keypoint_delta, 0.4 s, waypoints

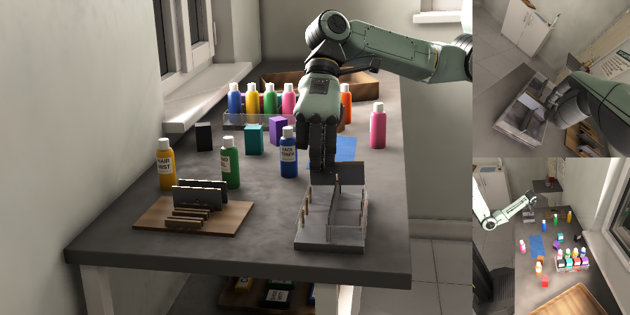R 137 385 1019, -8 100 -6, -26 -8 -96, 0, tips 19 45 148, 31 63 150, 8 64 150, -13 51 68. Base. Camera 482, -2 34 94, 100 6 0

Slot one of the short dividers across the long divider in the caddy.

R493505501510501498510501498t501507498i499496498m500497499r500499500
